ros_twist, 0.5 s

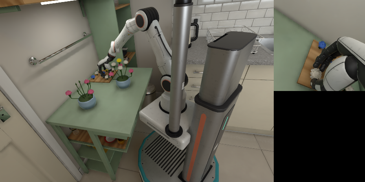R 717 80 51, 2 1 -100, 88 47 3, 29, tips 21 38 177, 34 89 179, 9 89 178, -14 59 81, -31 59 73. Base. Camera -313 560 633, 64 -50 -58, -67 -74 -11

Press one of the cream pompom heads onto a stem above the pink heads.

twist: {linear: {x: -0.051, y: 0.081, z: 0.100}, angular: {x: 0.00, y: 0.00, z: -0.02}}
gripper: {position: 0.015}
thumb: {thumb_x: 0.000, thumb_y: 0.006, thumb_z: -0.002}
index: {index_x: 0.000, index_y: -0.003, index_z: -0.001}
middle: {middle_x: -0.001, middle_y: -0.003, middle_z: 0.000}
ring: {ring_x: 0.001, ring_y: 0.003, ring_z: 0.000}
little: {little_x: 0.000, little_y: 0.000, little_z: 0.000}
cmd_vel: {linear: {x: 0.000, y: 0.000}, angular: {z: 0.000}}
